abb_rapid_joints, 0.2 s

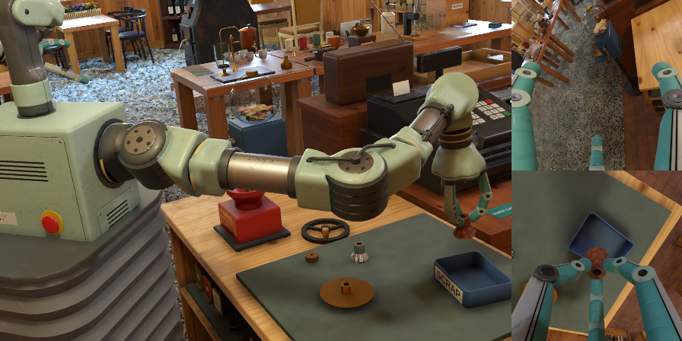R joints -50 81 68 79 -148 125 -105, 280 -730 1047, 5 -11 -99, -78 -63 3, 17, tips 0 -16 147, 14 9 147, -15 8 146. L joints 96 68 -44 143 -130 104 -73, 419 236 1302, 82 -29 -50, -39 -91 -11, 142, tips 0 82 147, 71 -41 147, -71 -41 147. Torso joints 416. Base. Camera -832 -773 1590, 86 36 -36, 35 -93 -10
T_ROB_R: MoveAbsJ [-50.2,80.8,68.0,78.8,-148.5,125.5,-104.6], vmax, fine, tool0;
T_ROB_R: g_MoveTo 17.1;
T_ROB_R: Set_thumb [0.0,-16.1,146.6];
T_ROB_R: Set_index [13.6,8.8,147.1];
T_ROB_R: Set_middle [-15.2,8.2,146.3];
T_ROB_L: MoveAbsJ [96.4,67.5,-43.9,143.5,-130.1,104.4,-72.8], vmax, fine, tool0;
T_ROB_L: g_MoveTo 142.1;
T_ROB_L: Set_thumb [0.0,82.0,146.6];
T_ROB_L: Set_index [71.1,-41.1,146.5];
T_ROB_L: Set_middle [-71.1,-41.0,146.5];
Set_torso [416.2];
Set_base [0.0,0.0,0.0];

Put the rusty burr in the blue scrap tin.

T_ROB_R: MoveAbsJ [-50.4,84.9,57.2,63.9,-134.4,115.5,-107.2], vmax, fine, tool0;
T_ROB_R: g_MoveTo 2.3;
T_ROB_R: Set_thumb [-1.0,-2.2,139.7];
T_ROB_R: Set_index [-1.4,-0.2,139.1];
T_ROB_R: Set_middle [2.0,-2.8,135.5];
T_ROB_L: MoveAbsJ [96.3,67.7,-43.8,143.5,-130.0,104.3,-72.9], vmax, fine, tool0;
Set_base [-0.2,-0.1,0.0];
